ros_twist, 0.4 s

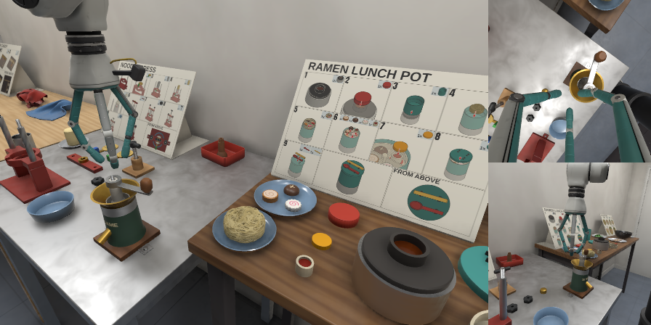R 347 83 175, -3 -2 -100, -100 -6 3, 39, tips 0 -26 199, 22 13 199, -23 13 199. Camera 85 -437 441, 72 51 -47, 58 -81 0

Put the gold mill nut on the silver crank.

twist: {linear: {x: 0.053, y: 0.071, z: -0.074}, angular: {x: 0.03, y: 0.00, z: 0.70}}
gripper: {position: 0.036}
thumb: {thumb_x: 0.000, thumb_y: -0.005, thumb_z: 0.003}
index: {index_x: 0.007, index_y: 0.005, index_z: 0.003}
middle: {middle_x: -0.007, middle_y: 0.006, middle_z: 0.003}
